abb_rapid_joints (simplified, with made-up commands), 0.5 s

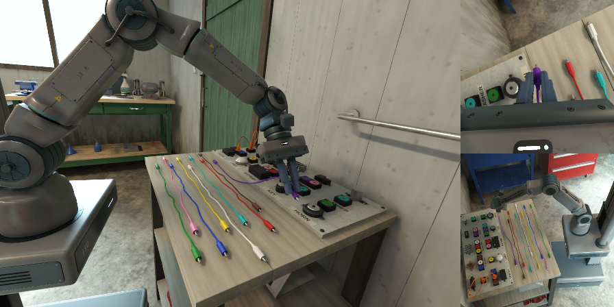R joints -5 34 -8 88 -35 53 -66, 652 -125 93, 15 -53 -83, -98 3 -19, 11. Torso joints 387. Base. Camera 386 -521 318, 24 92 -31, 97 -23 7
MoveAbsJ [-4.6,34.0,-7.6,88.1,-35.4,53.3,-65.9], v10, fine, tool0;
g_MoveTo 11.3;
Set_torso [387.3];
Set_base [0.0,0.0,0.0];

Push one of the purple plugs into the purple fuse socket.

MoveAbsJ [0.4,36.1,-2.0,78.3,-19.5,56.0,-62.5], v150, fine, tool0;
g_MoveTo 0.3;
Set_base [0.1,0.0,0.0];
